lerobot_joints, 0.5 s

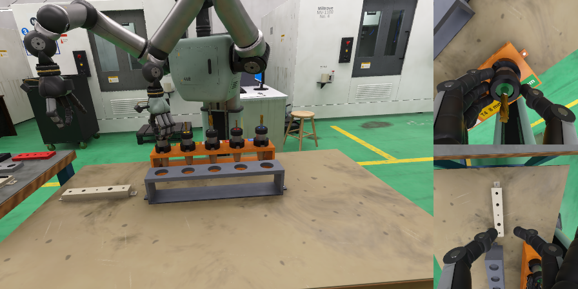R joints 131 28 -134 86 -70 36 -69, 597 -258 267, 0 1 -100, -87 -49 -1, 23, tips 0 -21 145, 23 103 129, 0 20 147, -23 103 129. L joints 135 -7 -121 118 -38 24 -74, 359 -65 168, 0 -1 -100, -31 -95 0, 45, tips 0 31 145, 23 -26 146, 0 -32 147, -23 -25 146. Torso joints 677. Base. Camera 1060 501 450, -85 -39 -36, -40 91 -5
{"right_j1.pos": 130.6, "right_j2.pos": 28.4, "right_j3.pos": -134.0, "right_j4.pos": 86.0, "right_j5.pos": -70.1, "right_j6.pos": 36.4, "right_j7.pos": -69.2, "right_grip.pos": 18, "right_thumb_x.pos": 0.0, "right_thumb_y.pos": -21.5, "right_thumb_z.pos": 145.0, "right_index_x.pos": 23.0, "right_index_y.pos": 102.7, "right_index_z.pos": 129.1, "right_middle_x.pos": 0.0, "right_middle_y.pos": 19.5, "right_middle_z.pos": 146.9, "right_ring_x.pos": -23.0, "right_ring_y.pos": 102.7, "right_ring_z.pos": 129.1, "left_j1.pos": 135.0, "left_j2.pos": -7.0, "left_j3.pos": -121.2, "left_j4.pos": 117.8, "left_j5.pos": -37.9, "left_j6.pos": 24.1, "left_j7.pos": -74.1, "left_grip.pos": 36, "left_thumb_x.pos": 0.0, "left_thumb_y.pos": 30.8, "left_thumb_z.pos": 144.9, "left_index_x.pos": 23.0, "left_index_y.pos": -25.8, "left_index_z.pos": 146.1, "left_middle_x.pos": 0.0, "left_middle_y.pos": -31.7, "left_middle_z.pos": 146.9, "left_ring_x.pos": -23.0, "left_ring_y.pos": -25.5, "left_ring_z.pos": 145.6, "t1.pos": 676.5, "forward.pos": 0.0, "left.pos": 0.0, "turn_left.pos": 0.0}

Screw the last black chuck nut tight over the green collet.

{"right_j1.pos": 130.6, "right_j2.pos": 28.4, "right_j3.pos": -134.1, "right_j4.pos": 85.8, "right_j5.pos": -70.1, "right_j6.pos": 36.5, "right_j7.pos": -69.3, "right_grip.pos": 18, "right_thumb_x.pos": 0.0, "right_thumb_y.pos": -21.7, "right_thumb_z.pos": 144.9, "right_index_x.pos": 23.0, "right_index_y.pos": 102.4, "right_index_z.pos": 129.4, "right_middle_x.pos": 0.0, "right_middle_y.pos": 19.6, "right_middle_z.pos": 146.9, "right_ring_x.pos": -23.0, "right_ring_y.pos": 102.8, "right_ring_z.pos": 129.3, "left_j1.pos": 139.4, "left_j2.pos": -9.6, "left_j3.pos": -125.0, "left_j4.pos": 118.0, "left_j5.pos": -30.5, "left_j6.pos": 25.2, "left_j7.pos": -136.4, "left_grip.pos": 23, "left_thumb_x.pos": 0.0, "left_thumb_y.pos": 26.3, "left_thumb_z.pos": 143.9, "left_index_x.pos": 23.0, "left_index_y.pos": -26.0, "left_index_z.pos": 146.1, "left_middle_x.pos": 0.0, "left_middle_y.pos": -25.8, "left_middle_z.pos": 145.8, "left_ring_x.pos": -23.0, "left_ring_y.pos": -25.7, "left_ring_z.pos": 145.5, "t1.pos": 675.7, "forward.pos": -0.2, "left.pos": 0.1, "turn_left.pos": 0.0}
